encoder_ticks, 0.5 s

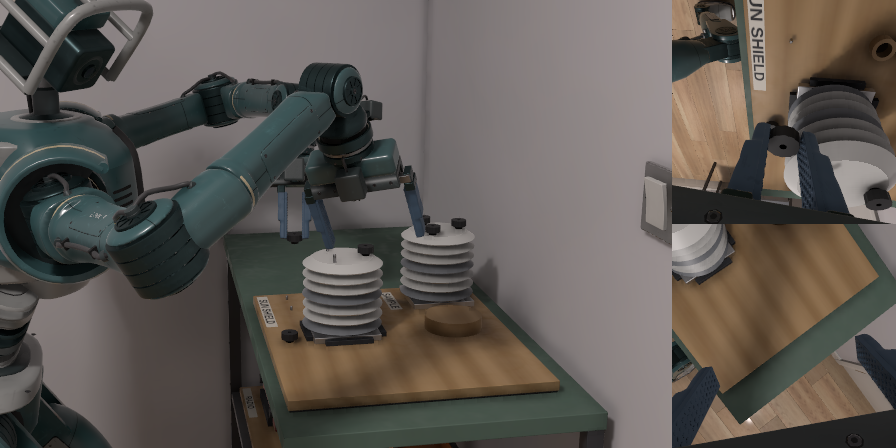R joints 106 74 -76 109 -77 93 154, 435 -325 241, 33 22 -92, 87 -46 20, 110. L joints 103 26 -87 102 112 -79 153, 398 -3 160, -8 -31 -95, 97 -24 0, 23. Torso joints 324. Base. Camera 77 -1545 582, 24 94 -25, 97 -24 0
3259,2894,1186,3285,1177,3109,3797,110,3217,2345,1055,3214,3317,1151,3788,23,324,0,0,2048

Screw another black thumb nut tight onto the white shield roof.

3259,2894,1186,3285,1177,3110,3797,110,3238,2141,1061,2996,3305,1150,3857,0,324,0,0,2048
